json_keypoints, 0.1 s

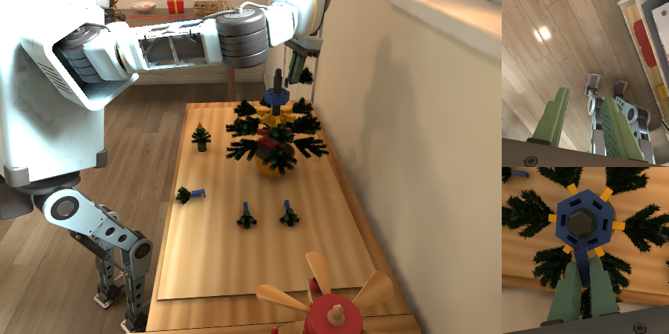R 469 -501 330, -18 10 -98, 47 88 0, 11. L 378 267 245, -1 0 -100, 3 -100 0, 34. Base. Camera -317 -967 700, 62 49 -61, 62 -78 0
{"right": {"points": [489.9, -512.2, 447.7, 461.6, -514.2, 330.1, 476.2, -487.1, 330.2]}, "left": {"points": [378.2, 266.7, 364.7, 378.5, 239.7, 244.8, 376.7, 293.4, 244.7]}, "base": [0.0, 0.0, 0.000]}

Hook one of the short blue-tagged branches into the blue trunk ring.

{"right": {"points": [497.5, -495.1, 442.3, 471.6, -496.5, 324.7, 478.0, -477.6, 324.7]}, "left": {"points": [377.6, 266.3, 364.7, 377.9, 239.1, 244.8, 376.1, 292.8, 244.7]}, "base": [-0.1, 0.1, 0.000]}
